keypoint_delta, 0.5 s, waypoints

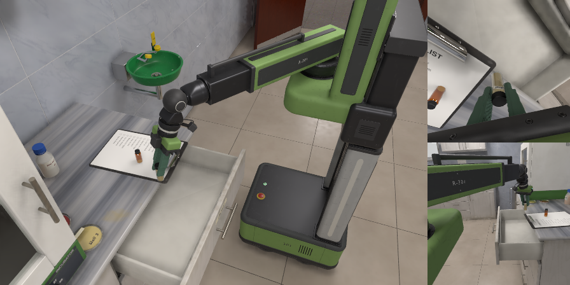R -198 780 730, -29 93 -21, 56 -1 -83, 24. Camera 1032, -1 67 74, 100 2 0

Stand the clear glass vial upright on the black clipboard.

R480500669501500509485501515
